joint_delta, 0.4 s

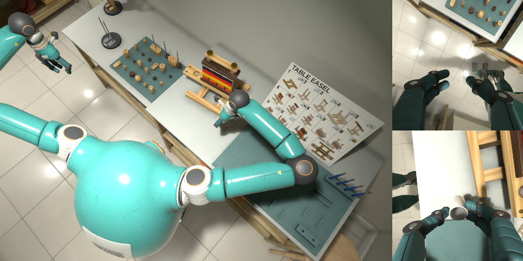R joints 95 93 -62 129 -74 77 -97, 398 -234 146, 5 19 -98, 91 -40 -4, 25, tips 0 -22 145, 12 21 146, -12 20 146. L joints 80 121 -35 110 -59 104 -67, 341 441 301, 0 0 -100, 0 -100 0, 30, tips 0 25 146, 12 -23 147, -12 -23 147. Torso joints 416. Base. Camera -25 -278 1102, 33 13 -93, 32 -95 -2

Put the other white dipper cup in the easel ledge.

R553293499420404557466485t500507498i500494498m500494498 L500501499500500499499499t500501500i500500500m500500500
